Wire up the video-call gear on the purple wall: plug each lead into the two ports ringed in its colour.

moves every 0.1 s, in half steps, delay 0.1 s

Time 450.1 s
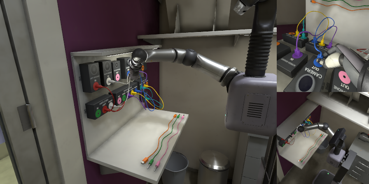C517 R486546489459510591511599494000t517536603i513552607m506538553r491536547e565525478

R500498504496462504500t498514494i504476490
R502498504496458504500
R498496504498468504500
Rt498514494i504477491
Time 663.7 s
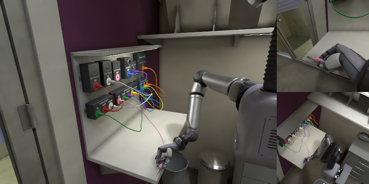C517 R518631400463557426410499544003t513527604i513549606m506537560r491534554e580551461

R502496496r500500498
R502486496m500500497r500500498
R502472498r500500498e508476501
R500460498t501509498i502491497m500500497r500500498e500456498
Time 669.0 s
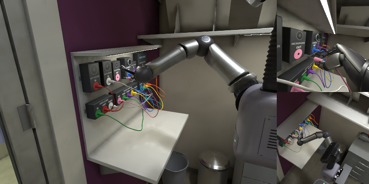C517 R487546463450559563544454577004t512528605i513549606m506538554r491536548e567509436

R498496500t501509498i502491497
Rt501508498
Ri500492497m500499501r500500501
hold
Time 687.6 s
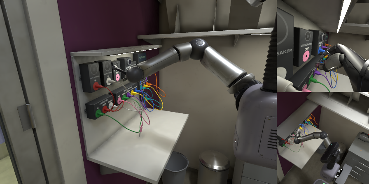C517 R480547467450559564547457577011t513523604i513556605m506537562r491533556e562512434

hold
hold
hold
hold
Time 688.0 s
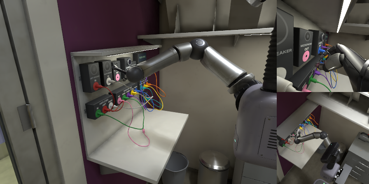C517 R480547467450559564547457577011t513523604i513556605m506537562r491533556e562512434

hold
hold
hold
hold
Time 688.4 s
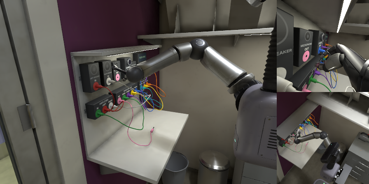C517 R480547467450559564547457577011t513523604i513556605m506537562r491533556e562512434

hold
hold
hold
hold
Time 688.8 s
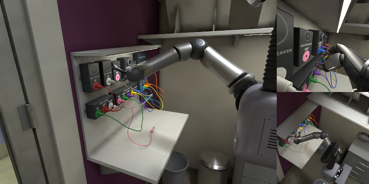C517 R480547467450559564547457577011t513523604i513556605m506537562r491533556e562512434

hold
hold
hold
hold
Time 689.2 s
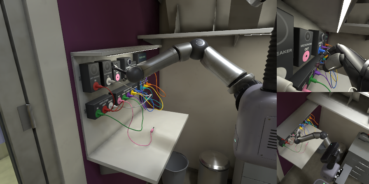C517 R480547467450559564547457577011t513523604i513556605m506537562r491533556e562512434

hold
hold
hold
hold
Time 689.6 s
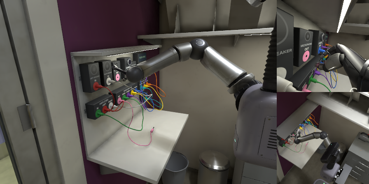C517 R480547467450559564547457577011t513523604i513556605m506537562r491533556e562512434

hold
R523498486501496494500t500502500i500497500
R547498472499494486500t500508498i501491498m500500499r500501499
R568500460498488474500t500503499i501496499m499500500r500501500
R578502454497486464500t499500500i500501500e561470517
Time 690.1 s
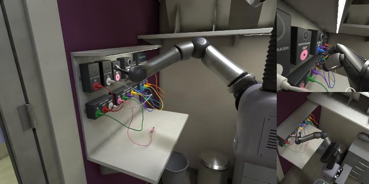C517 R485547464451561562543454578003t513528603i513549604m505537562r491534555e566509435

R578506452498482456500m500500501
R576510452496480451500t500498501
R572516454496480450500
R570518456496480448500
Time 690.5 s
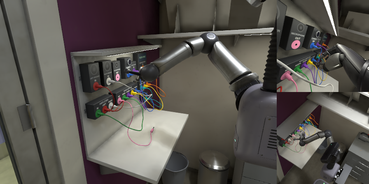C517 R496549458460571558526448582007t512525604i513553605m505537563r491534555e573506437

R566522455496480448500
R564526457498480450500
R560532457498480450500
R558536459498480450500
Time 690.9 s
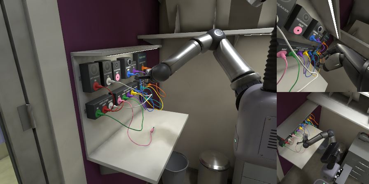C517 R506553452474581553502446584007t513525604i513553605m505537563r491534555e580503438

R556544461498480448500
R551552464500482448500
R545562468502482448500
R539572471502482448500
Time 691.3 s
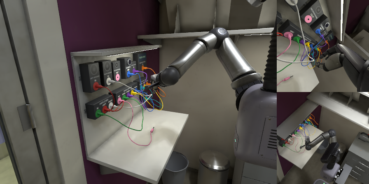C517 R516561445494586551476449583007t513525604i513553605m505537563r491534555e583501438

R530582476504482448500e464514499
R526590482504482448500
R517598487506480448500
R513604493506480448500
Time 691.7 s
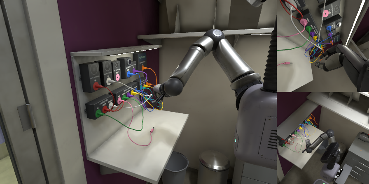C517 R521572443510584554458455579007t513525604i513553605m505537563r491534555e579503437

R510610501506478450500
R507612509506476452500
R511614517506472454500
R514614525504468456500
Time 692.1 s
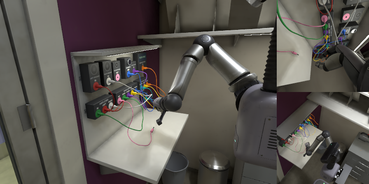C517 R523589444525577559439466571007t513525604i513553605m505537563r491534555e568508436

R517612534503464460500e462552517
R514608543503460462500
R506604551503458466500
R491598557503456468500
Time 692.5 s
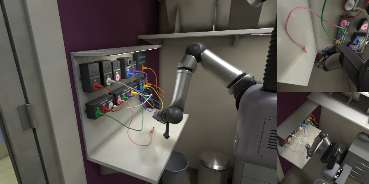C517 R525606449529570565421480557007t513525604i513553605m505537563r491534555e561515437

R471590560503456470500
R453582560502456472500
R437566557504460474500
R431548550504466478500
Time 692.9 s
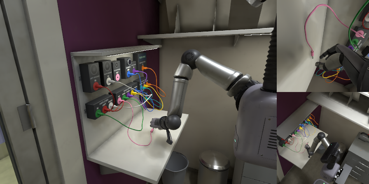C517 R520619459524564573407493537007t513525604i513553605m505537563r491534555e557523439

R447528534503476486500e486526501
R466512517
hold
hold
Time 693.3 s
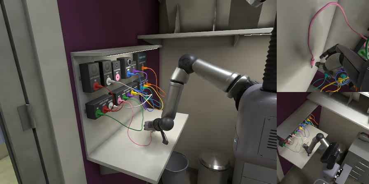C517 R512625464520562576403500525007t513525604i513553605m505537563r491534555e554527439

hold
R500498498
R500500500
R501512512
R504526522500498500500
R504538526
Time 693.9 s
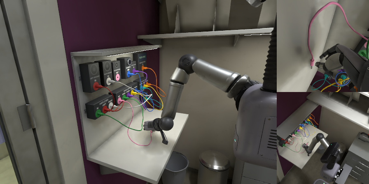C517 R512625465519562576403500525007t513525604i513553605m505537563r491534555e554528439

R504542520
R503532512
hold
hold
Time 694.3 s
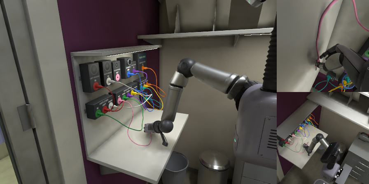C517 R512631469519562576403500524007t513525604i513553605m505537563r491534555e553533441

hold
hold
Rt500505500i500496500
hold
Rt500505500i500495500
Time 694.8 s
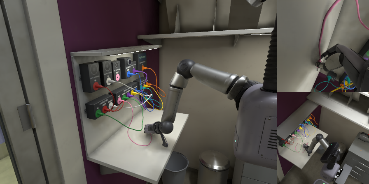C517 R513632469519562577403500524007t512526604i513553605m505537563r491534555e553534441

Rt501505500i501494500
Rt500504500i501494500
Rt500504500i501493499
Rt500501500i501493499
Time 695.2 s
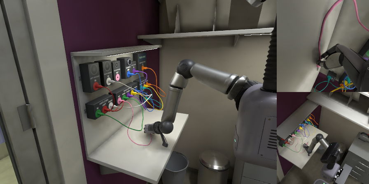C517 R512632469518562577403500524000t513532605i513550606m505537563r491534555e553534441

Rt500505498i501492497m500500499r500500499
Rt501509497i502489496m500500497r500500497
Rt501510497i502488496
R500496498t501510497i502488496m500500497
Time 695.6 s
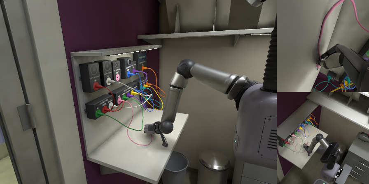C517 R512632469518562577403499524000t512532605i513547606m505537562r491534554e553534441

R500488498m500500497r500500498
R500476498r500500498
R500460498t501507498i502491497m500500497r500500498
R502460498t500505499i501493498r500500498
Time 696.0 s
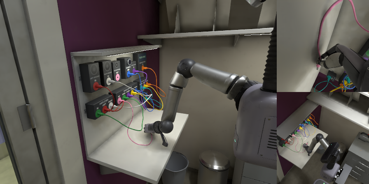C517 R512630469519562576403500524000t513533605i513547606m505537558r491534551e554532441

R500470498r500501499
R500484498
Rt501507498m500500501
hold
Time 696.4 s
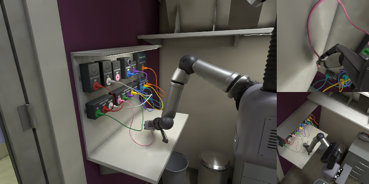C517 R513626469519562576403500524000t512532605i513547606m505537556r491535550e555528441

hold
R519490490501494506500i502491497
R536484483503488512500t501509497e528488520
R552476480506478521500i502490497m500500499
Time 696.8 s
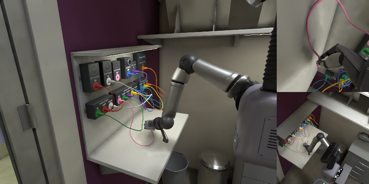C517 R513625469517562577403499523000t512532605i514547606m505537557r491535550e555528441

R556472481508470527500r500500499
R554468482509464531500m500500498
R550466484509462533500
R545462486509460533500
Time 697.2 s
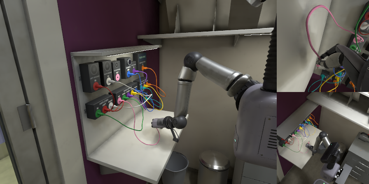C517 R521621467497559580401485507000t513532605i515546606m505537555r491535549e562526445

R541460489511458533500t501511497i501489496
R537458491511458533500t501509497i501490497
R535454493511458533500t501510497
R531452495509456531500t501509497e533496515
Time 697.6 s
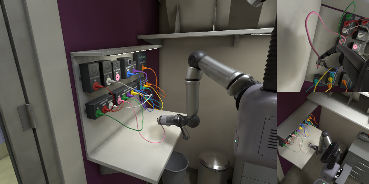C517 R526615466470552580406468485000t513532605i514546606m505537555r491535549e568525449

R527448494509456531500t501510497e531492513
R523444494510454529500
R520436496510454527500
R516428495508452523500
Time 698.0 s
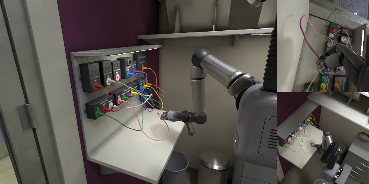C517 R530607465444541572419455463000t512532605i515546606m505537555r491535549e573524451

R512416495504450518500
R506398497497450512500
R500382496492450501500
R492372499487452491500
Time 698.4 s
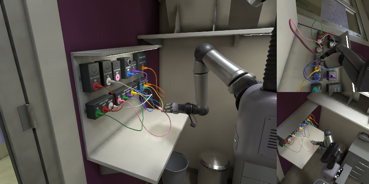C517 R531594464424534555436449443000t512531605i515546606m505537555r491535549e575517448

R482366500486454481500
R472364502488456477500
R460364501490456475500
R446366497492454475500
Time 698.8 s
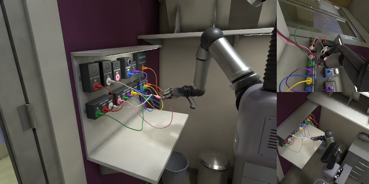C517 R528574464416544532447449432000t512531605i515546606m505537555r491535549e576501434

R431370490494456477500
R411382480498464482500
R394398471499474488500
R378420470499484494500
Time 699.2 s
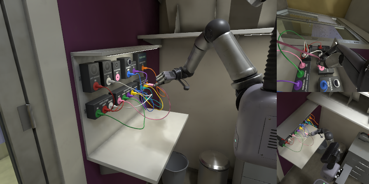C517 R517555462417555512457453423000t512531605i515546606m505537555r491535549e575494422

R372442475t501512496i501489496r500500499
R375464487t501514495i501487495m500501499
R388480498t501515495i501486495m500501498r500501499
R421490503t502516495i503484494r500501499
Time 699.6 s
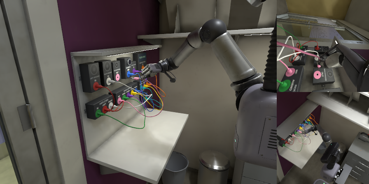C517 R498546459418557508460454421000t512532605i513546606m505538554r491535548e569495417

R456494502t502517494i503483493
Rt502516494i503484494
Rt502512496i502489496r500500499
Rt502510497i501490497r500499500
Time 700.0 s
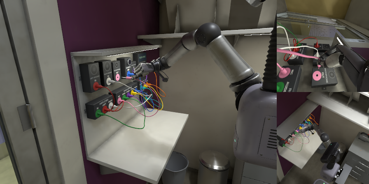C517 R490546459418556508461453421000t512532605i514545606m505538553r491536547e565498418

Rm500500501
Rr500500501
R498500500m500499501r500500501
R487502517498504496500
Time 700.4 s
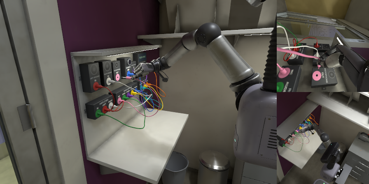C517 R490546459418556508461453421000t512532605i514545606m505538554r491536548e565498418

R471504534499510494500
R465504535
R468502527
R475500514
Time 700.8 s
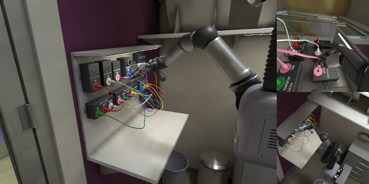C517 R487546464419558510457454423000t512532605i514545606m505537554r491536548e563500420

R483498507
R488498503
R490498501
hold
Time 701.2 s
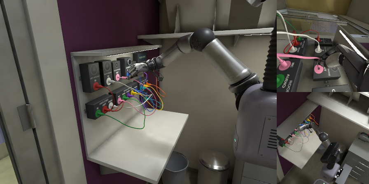C517 R484547466420559511456454423000t512532605i514545606m505537554r491536548e562502421

R492498499
hold
hold
hold
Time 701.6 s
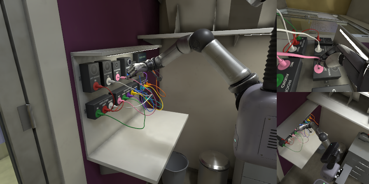C517 R483547466420558511456454423000t512532605i514545606m505537554r491536548e561503422

hold
R488496503t502513496i502488496
R475496510t502514495i502487495
R462496517m500501499r500500499
R456498520r500501499
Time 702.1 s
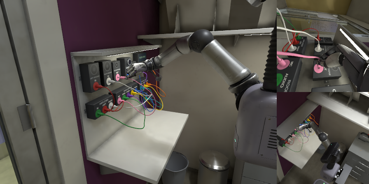C517 R481546467420558511456454423000t512532605i515545606m505537554r491536548e560504423

R450500522t501516495i501484494
R450498524t501518494i501482493
R454502520500502500500t500520492i502480491
R465502515t500523490i502479490
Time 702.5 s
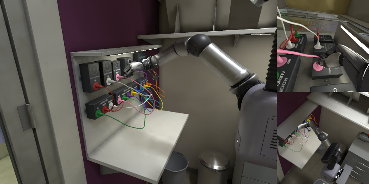C517 R477546469420559510456454423000t515531606i516545606m505538553r491536547e558508426

Rt499526489i502477489
Ri503477488
Rt499528488
Rt499528488i503478489
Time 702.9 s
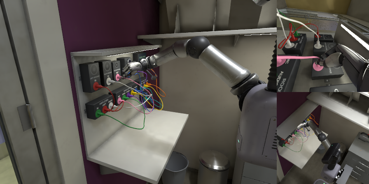C517 R476546469420559510456453423000t516530606i515542605m505538553r491536547e557510427

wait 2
R488504505
R500506498
R502506496t498520492i501486493m500499502r500499501
R502504496t497505497i499501499m500500505r500498505
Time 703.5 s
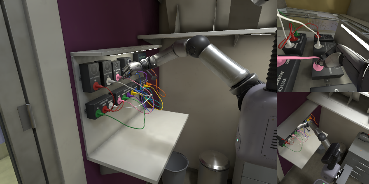C517 R476546469420559510456453423000t515530606i515543605m505538553r491536547e557509426

Rt498494499i498511500m500498507r500499506
Rt498491499i497512499m500499507r500499505
Rt498491499i497512499r500499504
Rt499495500i498506500
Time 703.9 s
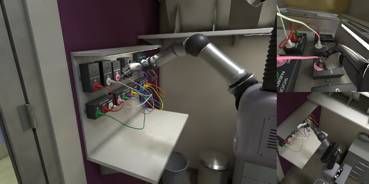C517 R476547469420559511456453423007t513525604i514553605m505536561r491535553e558507425

Rt499499500i499501500
R504496496t500501501
R524486496500498502500t500501500
R549476496499498506500i500499500
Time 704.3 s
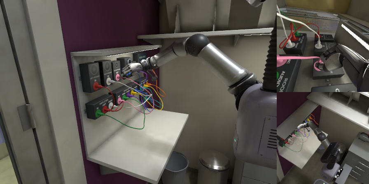C517 R476546469420559511456453423011t512523605i512556605m505536562r491534555e558507425

R581468493497496512500
R607466489497494516500
R629470495496492518500
R642474504499492516500
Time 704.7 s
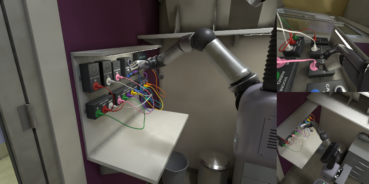C517 R488542468416554509460450423010t512523604i512555605m505536562r491534555e563502424

R647480513
R651484517502498500500t500495500i500505500
R647484517501502490500t500487500i500513500
R639482512501504484500
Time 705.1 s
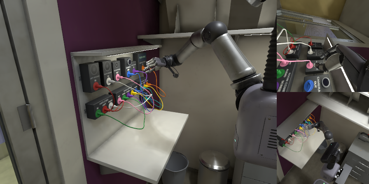C517 R510539471413550507464448422014t512521604i513558605m505536562r491534555e574496425

R628482509502506482500
R610484505502506482500
R578488503
hold
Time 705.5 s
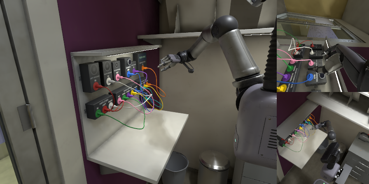C517 R529537473418557510458452423029t512511604i512568605m505536562r491534555e582492422

R516498497500502496500
hold
hold
R500498498
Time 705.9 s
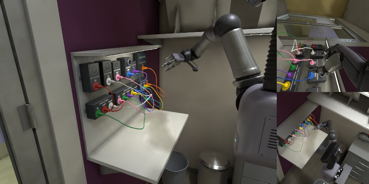C517 R533537473420559511456453424030t512510604i512568605m505536562r491534555e584491421

hold
hold
hold
hold
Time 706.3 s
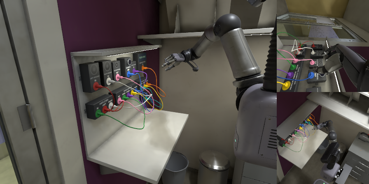C517 R533536473420559511456453424030t512510604i512568605m505536562r491534555e584490421

hold
hold
hold
